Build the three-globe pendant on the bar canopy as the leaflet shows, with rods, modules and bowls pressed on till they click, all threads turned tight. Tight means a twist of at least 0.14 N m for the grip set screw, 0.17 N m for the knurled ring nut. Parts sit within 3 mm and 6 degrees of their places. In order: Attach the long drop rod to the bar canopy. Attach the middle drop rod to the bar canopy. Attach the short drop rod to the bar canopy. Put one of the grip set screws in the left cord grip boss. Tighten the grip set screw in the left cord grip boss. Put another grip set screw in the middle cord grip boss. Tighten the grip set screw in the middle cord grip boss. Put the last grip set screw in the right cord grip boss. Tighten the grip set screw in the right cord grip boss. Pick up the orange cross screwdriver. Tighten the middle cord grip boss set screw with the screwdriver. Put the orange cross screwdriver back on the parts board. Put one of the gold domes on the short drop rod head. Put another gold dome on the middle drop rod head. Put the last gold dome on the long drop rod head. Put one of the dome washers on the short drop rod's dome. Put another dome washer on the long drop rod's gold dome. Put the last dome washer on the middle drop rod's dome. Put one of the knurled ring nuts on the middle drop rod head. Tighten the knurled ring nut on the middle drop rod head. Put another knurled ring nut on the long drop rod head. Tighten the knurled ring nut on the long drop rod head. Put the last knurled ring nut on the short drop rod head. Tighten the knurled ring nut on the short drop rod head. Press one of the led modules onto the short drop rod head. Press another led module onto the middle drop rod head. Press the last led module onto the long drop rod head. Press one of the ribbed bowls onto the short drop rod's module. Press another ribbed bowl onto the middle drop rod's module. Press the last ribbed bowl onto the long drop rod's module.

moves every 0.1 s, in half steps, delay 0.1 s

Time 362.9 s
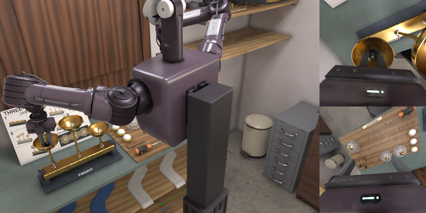C529 R507644597507600498405506471110e568555567 L364680493500600500600500505022e393582430

L502498496500596500500e499502510
L502498496500580500511e497510507
L502498496500546500500
L501498497500514500500
L502498499
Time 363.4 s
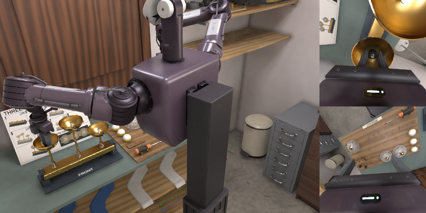C529 R507644597507600498405506471110e568555567 L364680492500600500580500440033e393583429

L502498499500494500500
L502500499500464500500
L502500499500430500500
L502500496500408500500
L501498497500398500500
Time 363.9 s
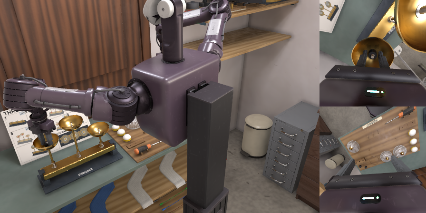C529 R507644597507600498405506471110e568555567 L364681493500600500596500473033e392585429

L501498497500394500500
L502498499500394500500
L503498498500392500500e499510506
L503500498500394500500e500500507
L502498499500394500500
